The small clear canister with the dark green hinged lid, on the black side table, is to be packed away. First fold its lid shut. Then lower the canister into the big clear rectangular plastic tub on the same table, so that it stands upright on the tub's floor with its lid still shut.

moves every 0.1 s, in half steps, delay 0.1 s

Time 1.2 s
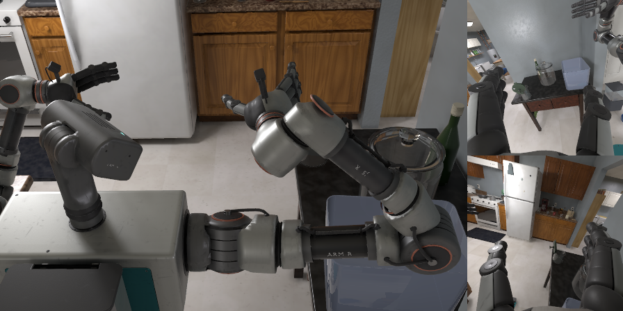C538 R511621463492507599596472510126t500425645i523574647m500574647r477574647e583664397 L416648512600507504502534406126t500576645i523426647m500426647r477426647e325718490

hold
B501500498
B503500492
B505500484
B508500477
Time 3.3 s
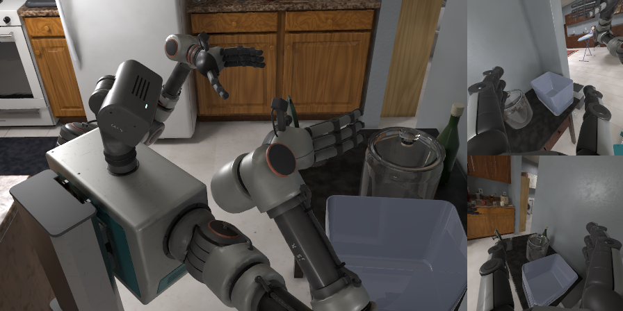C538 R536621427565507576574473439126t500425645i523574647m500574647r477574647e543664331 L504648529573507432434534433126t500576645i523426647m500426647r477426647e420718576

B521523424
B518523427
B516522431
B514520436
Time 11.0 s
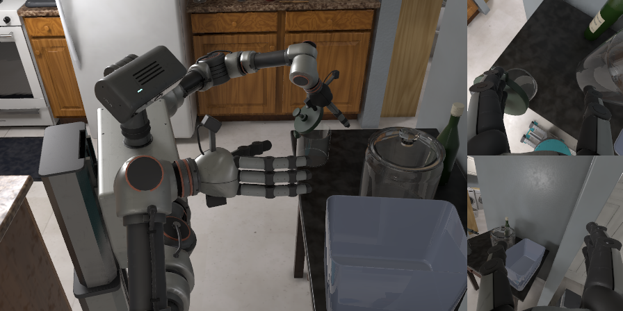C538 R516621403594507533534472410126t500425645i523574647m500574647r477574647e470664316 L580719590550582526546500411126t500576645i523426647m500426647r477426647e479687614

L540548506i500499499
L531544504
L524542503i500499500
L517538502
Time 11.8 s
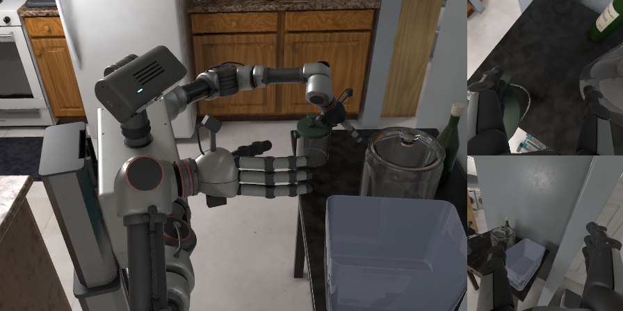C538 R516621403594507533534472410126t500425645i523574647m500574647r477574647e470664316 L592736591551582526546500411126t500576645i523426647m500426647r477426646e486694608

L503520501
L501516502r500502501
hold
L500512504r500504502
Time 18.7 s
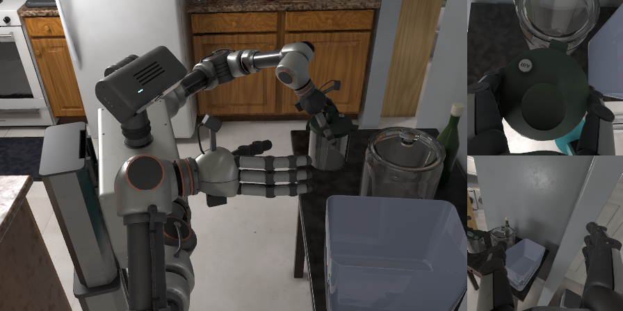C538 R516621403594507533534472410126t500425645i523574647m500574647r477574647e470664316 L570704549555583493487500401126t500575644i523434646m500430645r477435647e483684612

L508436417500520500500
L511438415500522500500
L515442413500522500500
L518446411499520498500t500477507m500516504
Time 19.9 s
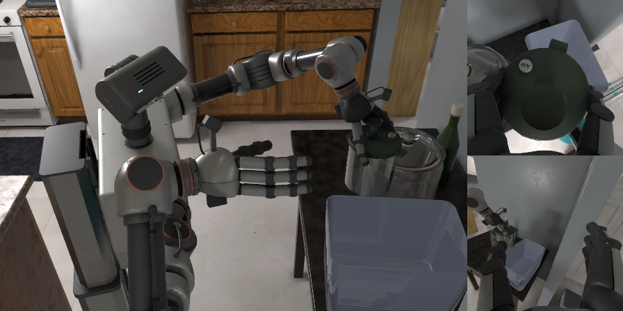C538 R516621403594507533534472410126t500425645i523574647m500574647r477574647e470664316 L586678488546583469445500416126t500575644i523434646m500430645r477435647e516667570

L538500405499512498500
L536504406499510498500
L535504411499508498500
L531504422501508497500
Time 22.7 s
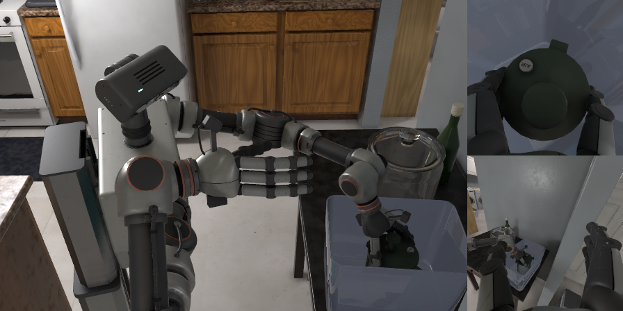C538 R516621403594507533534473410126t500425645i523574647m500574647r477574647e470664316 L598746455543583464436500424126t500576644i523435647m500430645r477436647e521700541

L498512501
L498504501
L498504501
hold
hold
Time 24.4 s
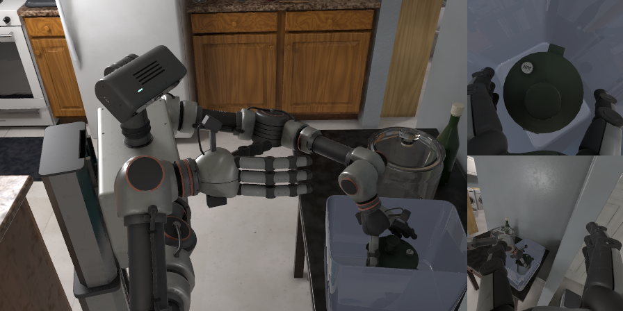C538 R516621403594507533534472410126t500425645i523574647m500574647r477574647e470664316 L598742455543583464436500424126t500591635i523414640m500411638r477412639e521699541

L500414500t500497502r500502501
L498402501t500499501i500499499m500501500r500501500
L492398506r500499500
L483400516t500502499i500498498m500498498r500498498e503454514
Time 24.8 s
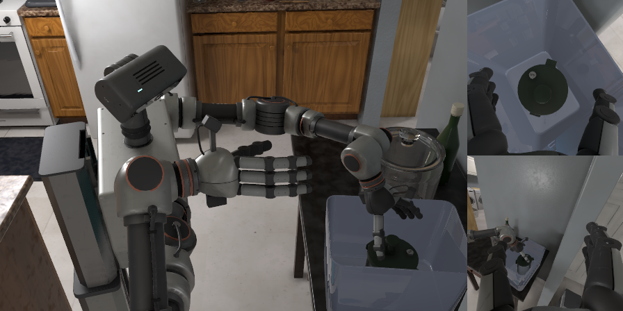C538 R516621403594507533534473410126t500425645i523574647m500574647r477574647e470664316 L597722455543583464436500424126t500589636i523413639m500413639r477414639e523689542

L475410522i500498498
L470422525t500502498i500497498m500497498r500498498
L475442522m500498499
L482462514
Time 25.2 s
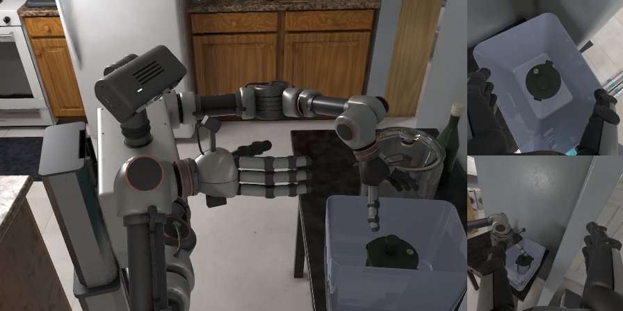C538 R516621403594507533534472410126t500425645i523574647m500574647r477574647e470664316 L592703460543583464436500423126t500590635i523411637m500411637r477411637e523679547

L492482506
Lr500499500
L502500499
hold
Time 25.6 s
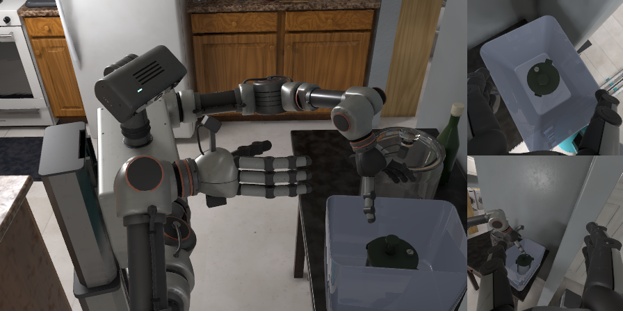C538 R516621403594507533534473410126t500425645i523574647m500574647r477574647e470664316 L590700462543583464436500423126t500591634i523410637m500410636r477410636e523676550

hold
hold
hold
hold
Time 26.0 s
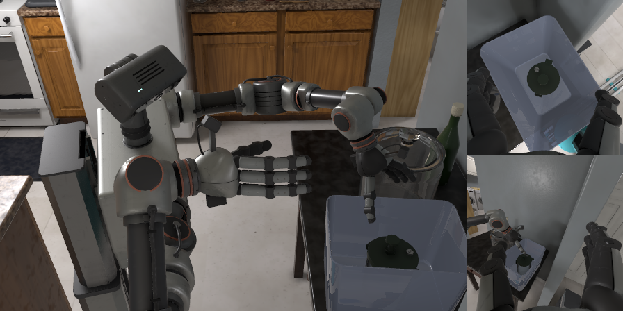C538 R516621403594507533534472410126t500425645i523574647m500574647r477574647e470664316 L590700462543583464436500424126t500591634i523410637m500410636r477410636e523676549

hold
hold
hold
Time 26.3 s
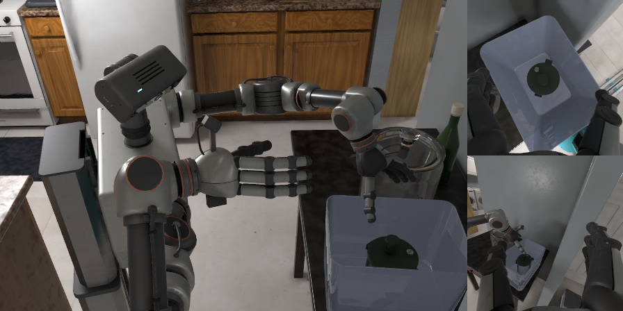C538 R516621403594507533534472410126t500425645i523574647m500574647r477574647e470664316 L590700462543583464436500424126t500591634i523410637m500410636r477410637e523676549

hold
hold
hold
hold
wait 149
done
